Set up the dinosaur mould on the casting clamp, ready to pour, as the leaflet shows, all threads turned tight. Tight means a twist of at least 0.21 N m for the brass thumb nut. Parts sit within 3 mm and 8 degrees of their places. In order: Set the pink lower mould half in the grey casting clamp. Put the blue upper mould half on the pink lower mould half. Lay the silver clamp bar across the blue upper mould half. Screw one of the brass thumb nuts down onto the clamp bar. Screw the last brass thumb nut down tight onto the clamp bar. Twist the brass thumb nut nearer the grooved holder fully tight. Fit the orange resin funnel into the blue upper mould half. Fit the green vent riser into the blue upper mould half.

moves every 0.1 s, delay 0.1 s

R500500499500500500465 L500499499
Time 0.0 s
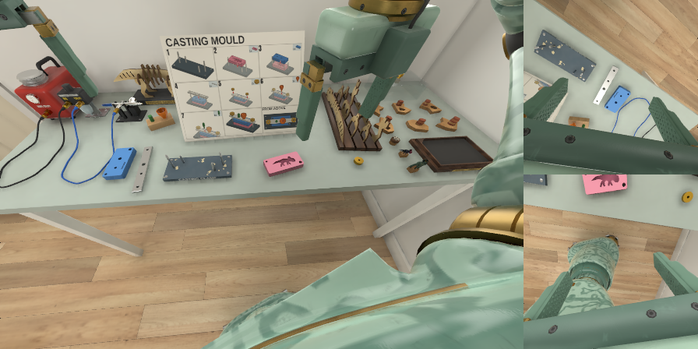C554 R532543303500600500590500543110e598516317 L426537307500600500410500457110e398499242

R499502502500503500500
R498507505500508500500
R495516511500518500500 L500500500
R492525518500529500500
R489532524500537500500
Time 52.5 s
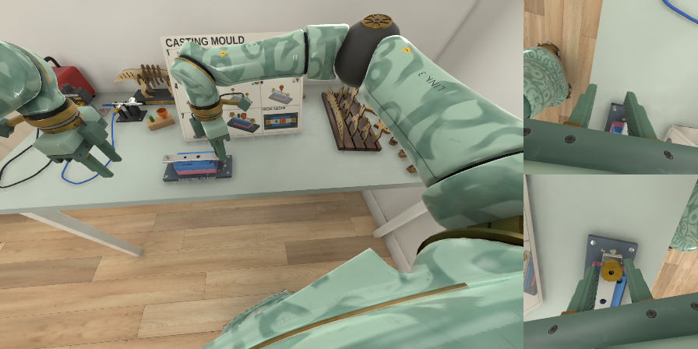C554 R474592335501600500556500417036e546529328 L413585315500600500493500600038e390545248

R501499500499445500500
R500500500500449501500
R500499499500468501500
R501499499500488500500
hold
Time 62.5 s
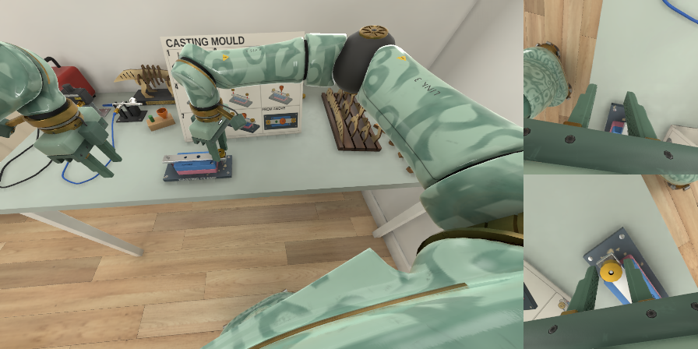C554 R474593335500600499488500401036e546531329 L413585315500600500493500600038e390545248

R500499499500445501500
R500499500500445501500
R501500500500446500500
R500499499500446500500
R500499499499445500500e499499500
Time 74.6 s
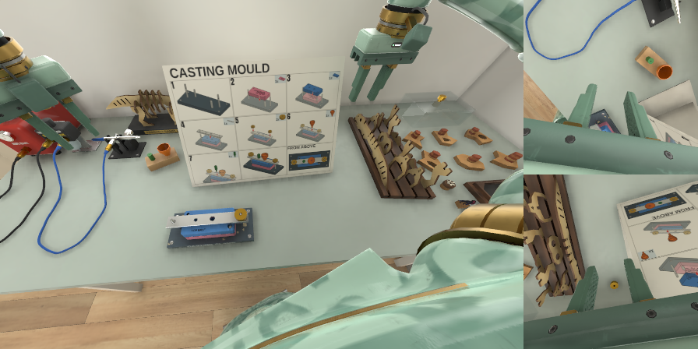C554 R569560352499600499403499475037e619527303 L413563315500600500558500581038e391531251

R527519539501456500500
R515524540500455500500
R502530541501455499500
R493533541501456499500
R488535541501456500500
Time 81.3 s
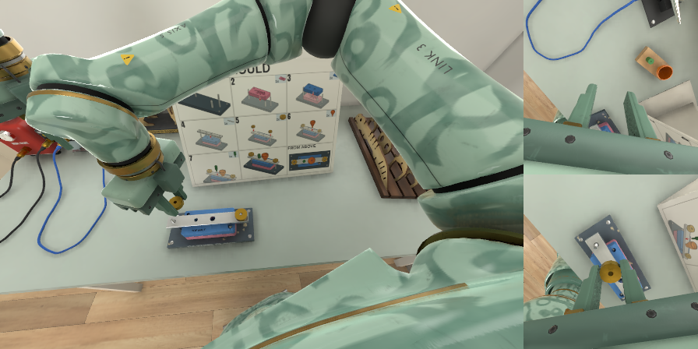C554 R459582287501600501523499597026e526514318 L413563315500600500558500581038e392531251

R483512495
R494508497
hold
hold
hold
R500499500
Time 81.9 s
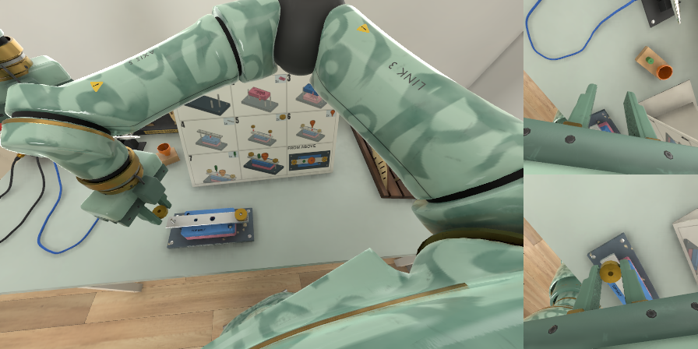C554 R452586286500600500523500597026e518518314 L413563315500600500558500581038e392531251

hold
R501500499
R502501498
R504502498
R504502498
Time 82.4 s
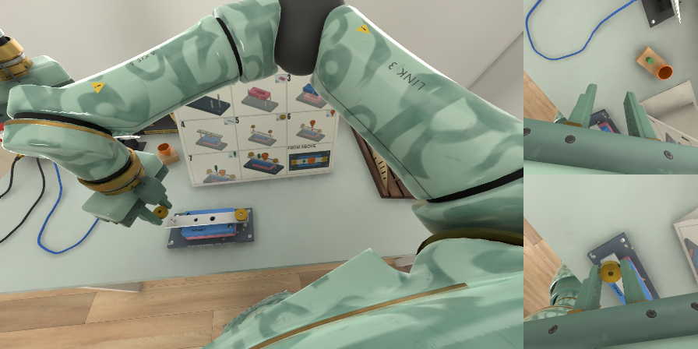C554 R452586285500600500523500597026e518518314 L413563315500600500558500581038e392531251

R504502498
R504502498
R504502499
R504502499
R504503498
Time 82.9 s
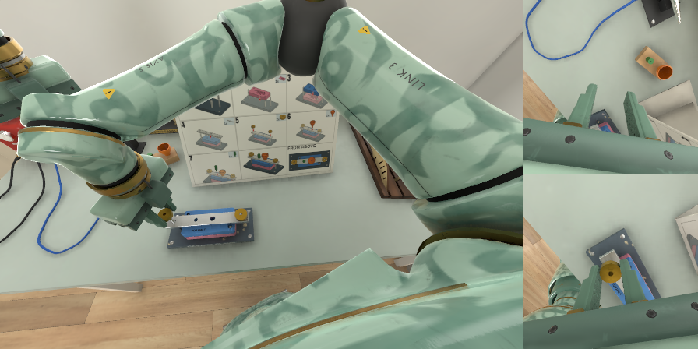C554 R455588285500600500523500597026e519519316 L413563315500600500558500581038e392531251

R502504498
R501504499
R500504500
R500504500
R500504499
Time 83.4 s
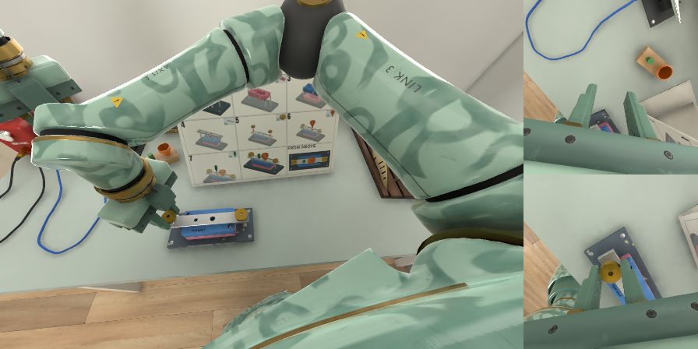C554 R455590285500600500523500597026e519520316 L413563315500600500558500581038e392531251

R500504499
R501505499
R501505500
R501504500
R500503499
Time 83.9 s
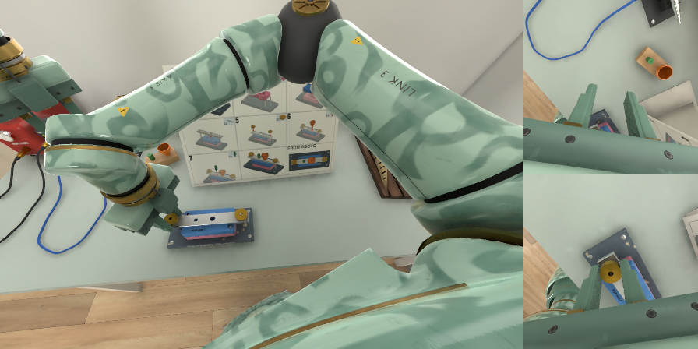C554 R455593285500600501523499597026e519522316 L413563315500600500558500581038e391531251

hold
R500499500
hold
hold
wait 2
R500500499500524500505
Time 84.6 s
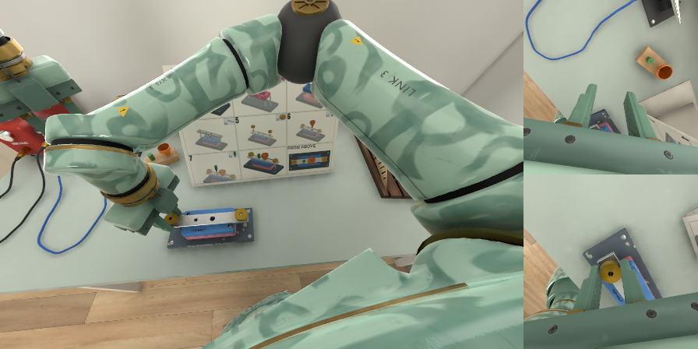C554 R455593285500600500523500597026e519522316 L413563315500600500558500581038e392531251

R500500499500548500500
R500500499500558500500
R500500499500559500500
R500500499500559500500
R499500499500559500500e501513503
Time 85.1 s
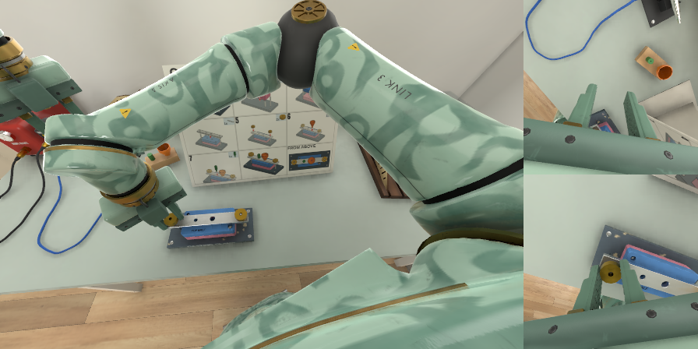C554 R455593285500600500590500543026e519525317 L413563315500600500558500581038e392531251

R499500499500559500500
R499500499500559500500
R499500499500558500500
R498500500500558500500
R498500500500559500500
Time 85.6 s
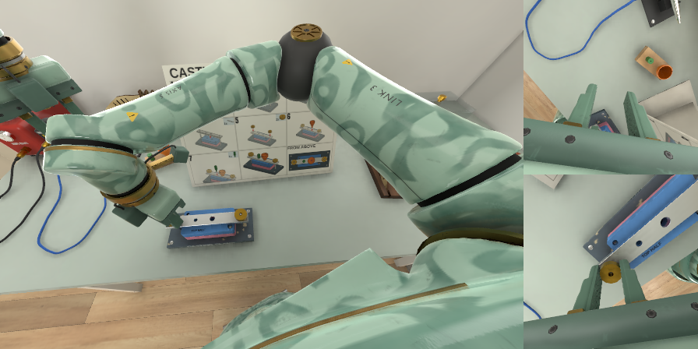C554 R455593285500600500586500448026e519530318 L413563315500600500558500581038e391531251

R498500500500559500500e500515501
R498500500500559500500
R498500501500559500500
R498500501500559500500
R498500501501559500500e500517500
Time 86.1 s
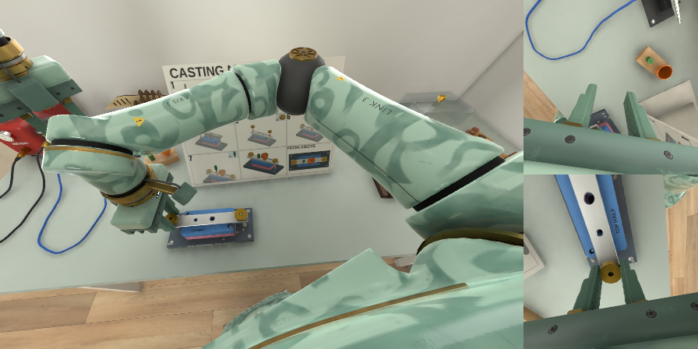C554 R455593285501600500493500400026e519537319 L413563315500600500558500581038e391531251

R498500502501559501500
R499500502501559501500
R499500502501559501500
R499501502501559500500
R499501502501559500500
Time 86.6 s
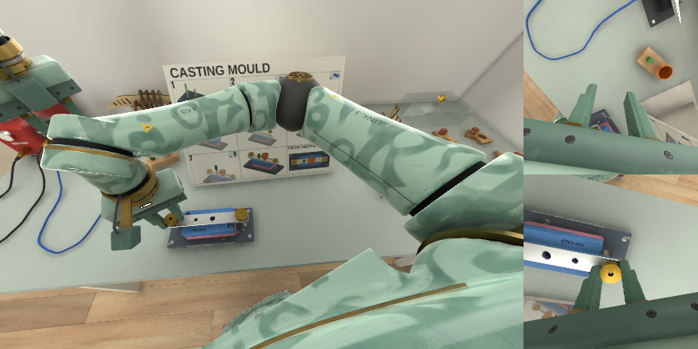C554 R455593285500600500405500470026e519547318 L413562315500600500558500581038e392531251

R500501502501559500500
R500501502501559500500e501508499
R500501502501559500500e501502500
R500501501501559500500e500501500
R500501501501551500510
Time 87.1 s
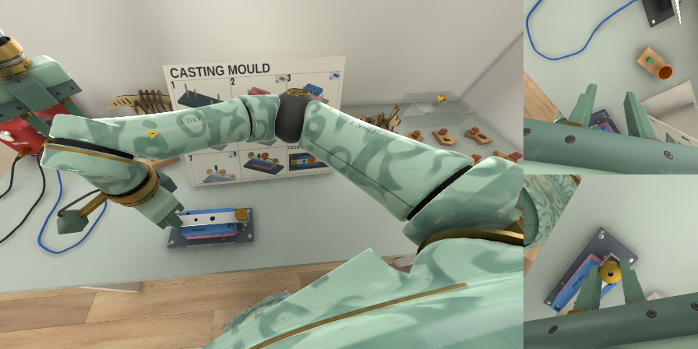C554 R455593285500600500422500563026e519550317 L413563315500600500558500581038e392531251

R500500501501511500500
R500499501500468500500
R500499501500447500500
R500499501501442500500
R500499500501441500500
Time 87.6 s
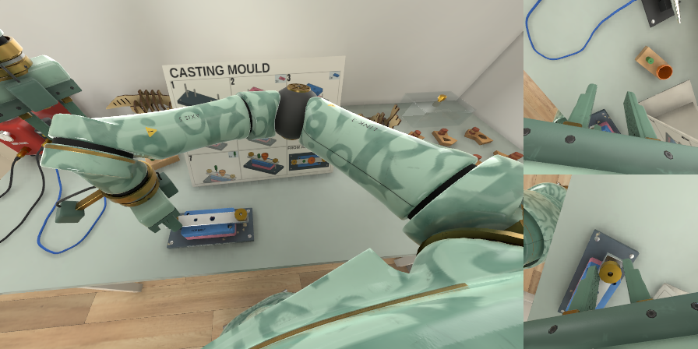C554 R455593285500600500416500554036e519545318 L413563315500600500558500581038e392531250

R500499499500442500500
R500499499500443500500
R500499500500443500500
R501499500500443500500e501489500
R501499499500444500500
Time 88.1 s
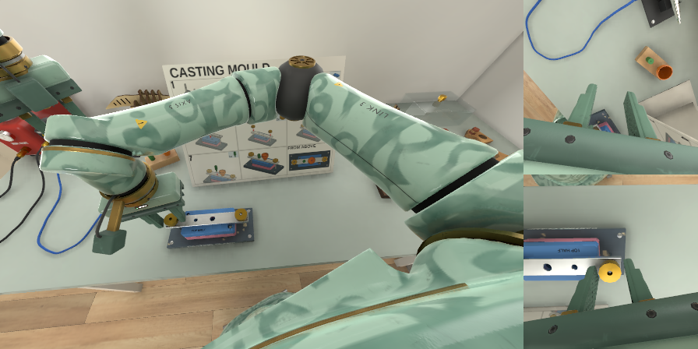C554 R455593285500600501413501451036e519537318 L413563315500600500558500581038e392531250

R500499499499443500500
R500499500500443500500
R500499500500443500500
R500499499500443500500
R500499499499443500500
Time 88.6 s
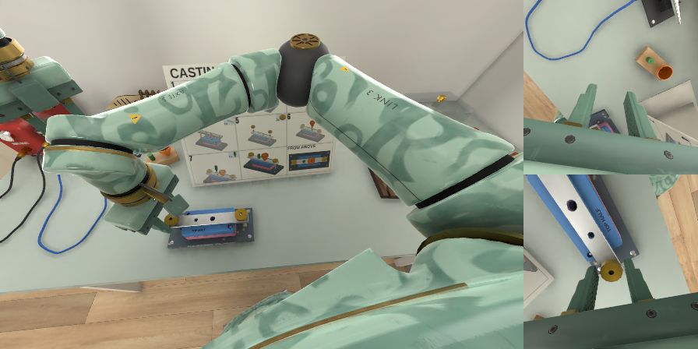C554 R455593285500600501500501400036e519530318 L413563315500600500558500581038e392531251

R501500499499443500500e499494499
R501500500500443500500
R500499500500443501500
R500498499500443500500
R501499499500444500500
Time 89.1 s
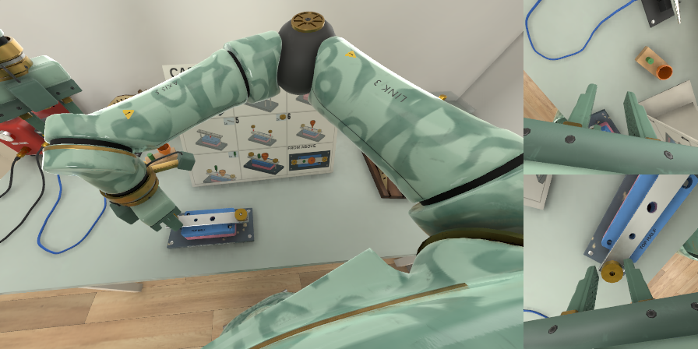C554 R455593285500600501582500442036e519526317 L413563315500600500558500581038e392531250

R500500499500443500500
R500500500500443500500
R500499500500443500500
R501499500500443500500
R501499499500443500500
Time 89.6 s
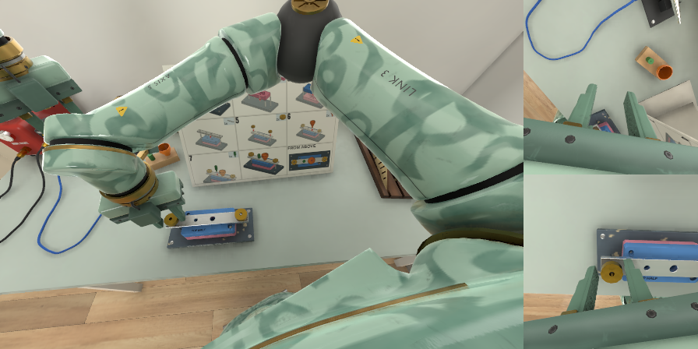C554 R455593285500600501585500553036e519520315 L413563315500600500558500581038e392531251

R500499499500447500500e499499499
R500500499500467500500
R500500500500488500500
hold
hold
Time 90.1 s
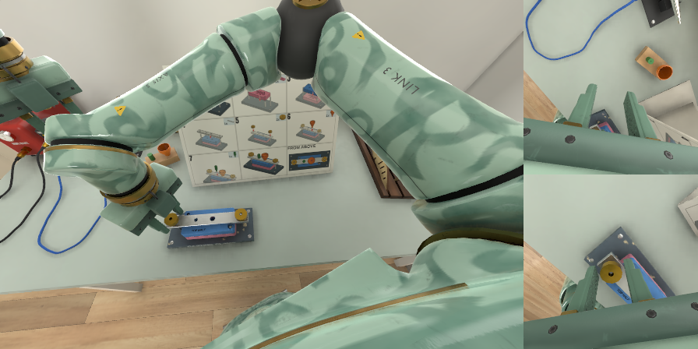C554 R455593285500600501539499592036e518520315 L413563315500600500558500581038e392531251

R501499499500524499486
R501499499500548499500
R501499499500557500500
R500499499500557500500
R500499499500557500494
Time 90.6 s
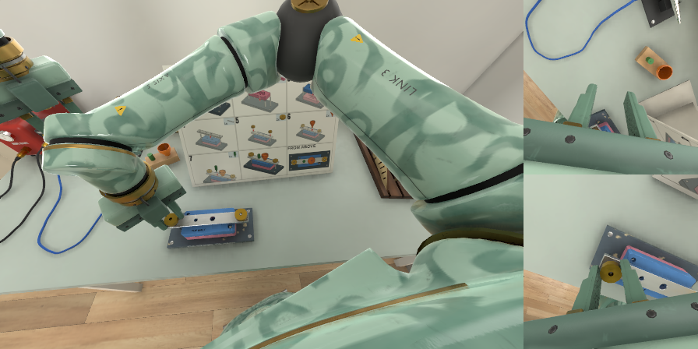C554 R455593285501600500582499558027e519521316 L413563315500600500558500581038e392531250

R500499499500557500500
R500499499500557500500
R500499499501557499500
R499499499501557499500
R499500499500557500500
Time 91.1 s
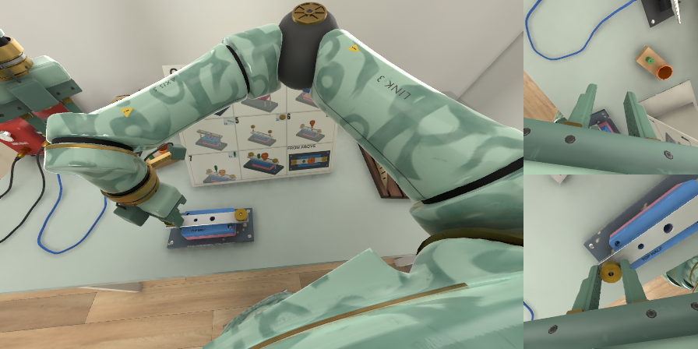C554 R455593285501600501585500448027e519525317 L413563315500600500558500581038e391531251

R499500499500557500500e501513503
R499500499500558500500
R499500500501557500500
R499500500501557500500
R499500500501557501500
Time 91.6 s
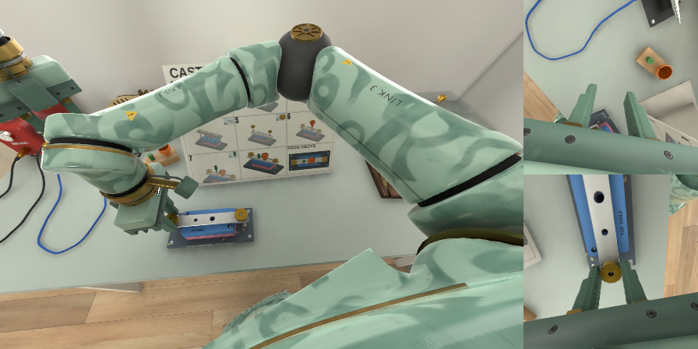C554 R455593285501600500496500400027e519531318 L413563315500600500558500581038e391531251

R498500500501557501500
R499500501501557500500e500516501
R499500501501557500500
R499500501501557500500
R499500501501557500500
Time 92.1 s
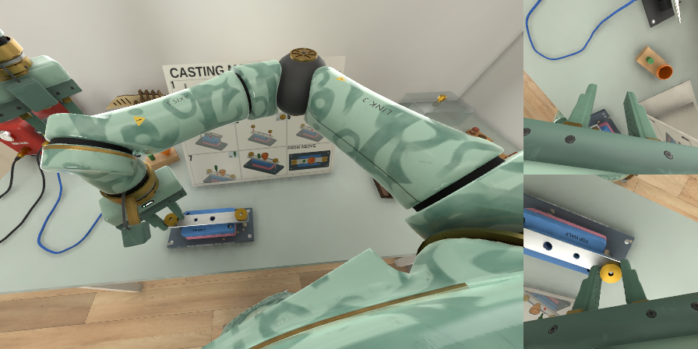C554 R455593284501600500416501446027e519537319 L413563315500600500558500581038e392531251

R499500501501558500500
R499500501501558500500
R500500501501557500500
R500500501501557500500
R500500501500557500500e499519497
